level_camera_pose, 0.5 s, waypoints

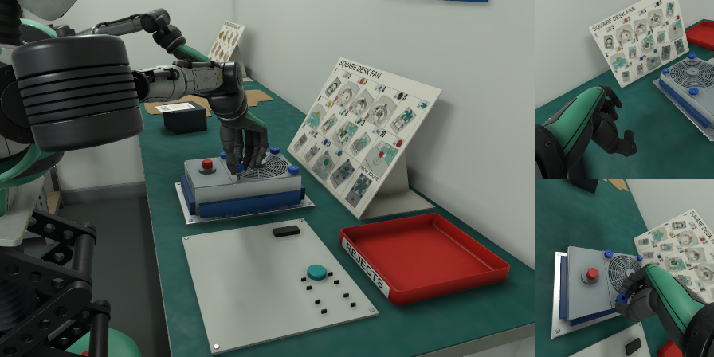R -57 331 790, 0 100 -1, 34 1 94, 15, tips 16 31 124, 21 62 125, 4 60 126, -13 60 121, -28 58 109. L -171 263 1101, 6 95 -30, -98 0 -22, 31, tips 16 -15 107, 16 -78 107, 6 -43 74, -10 -40 66, -22 -39 59. Base. Camera 433, 1 42 91, 100 -2 0
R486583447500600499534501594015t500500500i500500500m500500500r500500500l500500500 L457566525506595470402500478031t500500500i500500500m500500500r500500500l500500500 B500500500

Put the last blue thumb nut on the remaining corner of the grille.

R486585448500600499534501594001t501510497i500494499m501496498r500501500 L457566525506595471402500478031t499500500
